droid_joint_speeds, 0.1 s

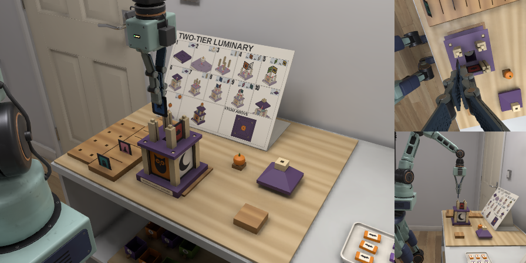R joints -52 15 -55 115 15 57 79, 431 24 1065, 0 0 -100, 100 0 0, 1. Torso joints 388. Base. Camera -156 -507 1447, 69 50 -53, 57 -82 -3

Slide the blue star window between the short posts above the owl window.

[0.05, 0.05, 0.05, 0.11, 0.07, -0.14, -0.07, 1.00, 0.000, 0.000, 0.000, 0.00]
